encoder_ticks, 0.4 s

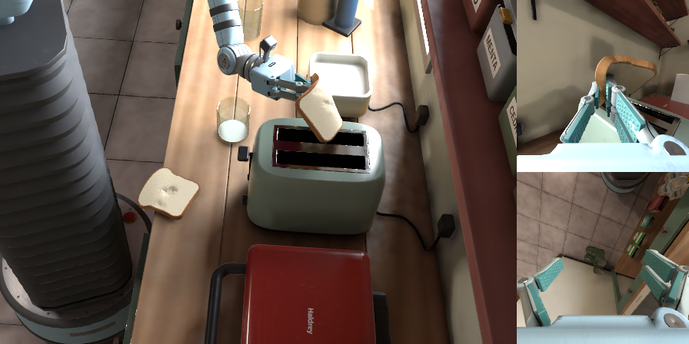R joints 70 0 45 0 -115 0, 553 -212 277, 0 0 -100, 0 100 0, 120. L joints -42 56 88 -92 -62 -19, 309 594 246, 84 48 23, 48 -87 7, 7. Torso joints 499. Camera 1008 210 1059, -55 21 -81, 30 95 4
2840,2048,2565,2047,738,2048,120,1572,2681,3053,1001,1344,1831,7,499

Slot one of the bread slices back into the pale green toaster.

2840,2048,2565,2048,738,2048,120,1616,2648,3128,1112,1326,1897,8,499
